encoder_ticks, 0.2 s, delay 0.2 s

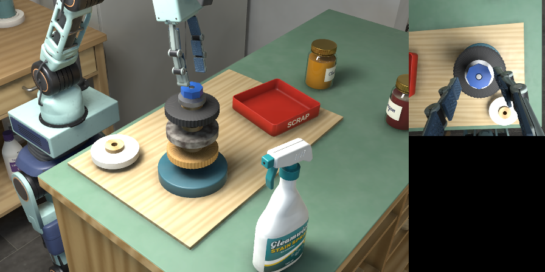R joints 2 27 0 37 2 105 169, 574 -9 303, 18 3 -98, 17 -98 0, 60. Torso joints 447. Base. Camera 1220 -732 842, -52 62 -59, 76 65 0
2072,2354,2053,2472,2068,3247,3968,60,447,0,0,2048

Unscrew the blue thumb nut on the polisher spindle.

2061,2398,2043,2456,2056,3282,3987,60,447,0,0,2048
